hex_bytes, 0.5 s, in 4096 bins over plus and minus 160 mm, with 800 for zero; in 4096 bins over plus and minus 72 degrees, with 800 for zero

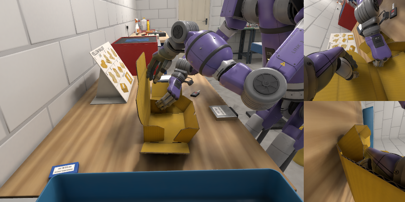R 26 374 804, -71 70 -5, 9 2 -100, 0, tips 14 40 123, 21 52 126, 2 50 124, -12 48 121. L 3 232 757, -46 88 -11, 24 0 -97, 12, tips 15 -33 125, 21 -61 126, 4 -60 126, -12 -60 122. Base. Camera 1210, -2 39 92, 100 4 0

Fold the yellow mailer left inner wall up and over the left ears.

800800800800800800FFF8008008008008008008008008008008008007BE9797E57F4832807DFE800800800800800800800800800800800800800800800
